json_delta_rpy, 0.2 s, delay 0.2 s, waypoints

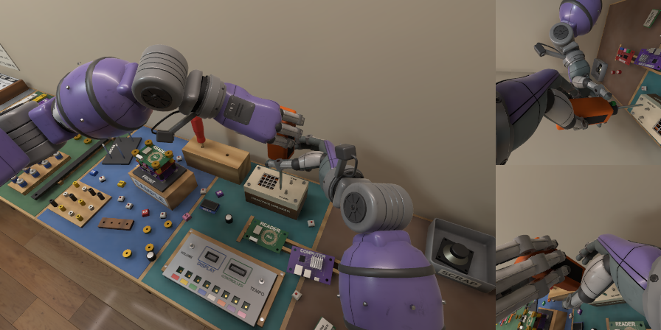R 555 -55 229, 5 95 -31, 97 -12 -22, 77, tips 15 1 125, 24 93 125, 6 93 125, -10 40 66. L 543 -44 288, 70 -15 -70, 18 98 -3, 36, tips 12 -25 127, 23 -76 129, 2 -76 131, -17 -75 126. Base. Camera 182 -198 630, 58 36 -74, 45 -89 -7

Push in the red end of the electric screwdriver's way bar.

{"right": {"position": {"x": 0.3, "y": 3.1, "z": -0.8}, "rotation": {"roll": 0.0, "pitch": -0.1, "yaw": 0.6}, "grip": 0.75, "thumb": {"thumb_x": 0.0, "thumb_y": 3.0, "thumb_z": 0.0}, "index": {"index_x": 0.0, "index_y": -5.5, "index_z": 0.0}, "middle": {"middle_x": 0.0, "middle_y": -5.5, "middle_z": 0.0}, "ring": {"ring_x": 0.0, "ring_y": 0.0, "ring_z": 0.2}}, "left": {"position": {"x": -0.3, "y": 0.0, "z": 0.9}, "rotation": {"roll": 0.0, "pitch": -0.1, "yaw": 0.0}, "grip": 0.21, "thumb": {"thumb_x": -4.6, "thumb_y": -39.8, "thumb_z": -14.8}, "index": {"index_x": -0.8, "index_y": 13.9, "index_z": -0.9}, "middle": {"middle_x": 1.6, "middle_y": 15.6, "middle_z": -3.9}, "ring": {"ring_x": 3.1, "ring_y": 17.4, "ring_z": -4.0}}, "base": {"forward": 0.3, "left": 0.2, "turn_left": 0.0}}
